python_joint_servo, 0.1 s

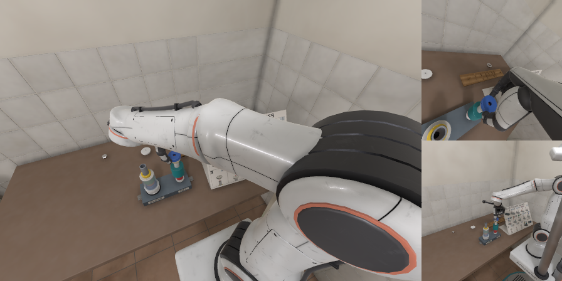R joints -29 -11 126 -63 78 79, 471 85 216, 1 1 -100, 60 -80 0, 25, tips 21 34 176, 22 99 178, 9 61 96, -14 57 86, -29 57 78. Torso joints 519. Base. Camera 15 125 737, 64 -28 -71, -40 -92 0
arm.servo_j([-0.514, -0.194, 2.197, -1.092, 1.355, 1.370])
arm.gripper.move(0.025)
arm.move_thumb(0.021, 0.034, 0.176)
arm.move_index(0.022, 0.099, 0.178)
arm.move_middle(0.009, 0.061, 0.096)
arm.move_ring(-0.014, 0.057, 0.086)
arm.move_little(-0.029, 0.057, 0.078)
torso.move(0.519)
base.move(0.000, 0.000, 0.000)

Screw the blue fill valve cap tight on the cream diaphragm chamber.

arm.servo_j([-0.521, -0.005, 2.006, -1.127, 1.719, 1.582])
arm.gripper.move(0.010)
arm.move_thumb(0.022, 0.042, 0.174)
arm.move_index(0.023, 0.089, 0.177)
arm.move_middle(0.009, 0.061, 0.092)
arm.move_ring(-0.015, 0.058, 0.082)
arm.move_little(-0.029, 0.058, 0.075)
